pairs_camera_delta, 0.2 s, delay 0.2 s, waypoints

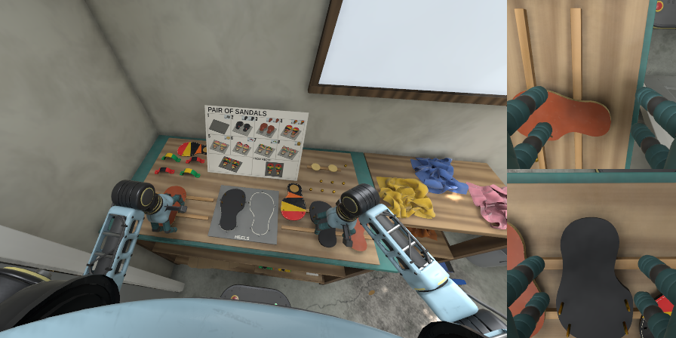R 274 211 646, 0 60 80, -99 -9 7, 79, tips 19 -48 132, 19 48 131, -19 48 131, -19 -48 131. L -281 162 633, 2 45 89, -11 89 -45, 74, tips 19 45 131, 19 -45 131, -19 -45 131, -19 45 131. Base. Head 6 53. Camera 1565, 0 -60 -80

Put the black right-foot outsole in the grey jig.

R: position x=+2 y=+12 z=+20 rotation rx=+0.0 ry=+0.0 rz=+0.0 grip=+1 thumb thumb_x=+0 thumb_y=+0 thumb_z=+0 index index_x=+0 index_y=+0 index_z=+0 middle middle_x=+0 middle_y=+0 middle_z=+0 ring ring_x=+0 ring_y=+0 ring_z=+0 | L: position x=+0 y=+0 z=+0 rotation rx=+0.0 ry=+0.2 rz=+0.2 grip=+1 thumb thumb_x=+0 thumb_y=+0 thumb_z=+0 index index_x=+0 index_y=+0 index_z=+0 middle middle_x=+0 middle_y=+0 middle_z=-1 ring ring_x=+0 ring_y=+0 ring_z=+0 | base forward=+1 left=+0 turn_left=+0.1 | head pan=+0.4 tilt=-0.7
